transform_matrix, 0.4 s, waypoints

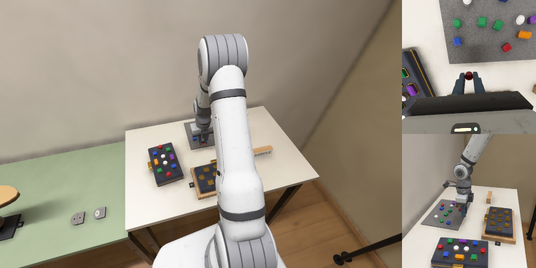R 567 -102 70, 1 -1 -100, -8 -100 1, 19. Base. Camera -1 122 778, 64 -24 -73, -35 -94 0
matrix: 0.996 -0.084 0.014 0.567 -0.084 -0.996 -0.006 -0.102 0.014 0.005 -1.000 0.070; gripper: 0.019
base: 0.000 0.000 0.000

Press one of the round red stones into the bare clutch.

matrix: 0.996 -0.084 0.009 0.437 -0.084 -0.996 -0.005 -0.048 0.009 0.004 -1.000 0.095; gripper: 0.000
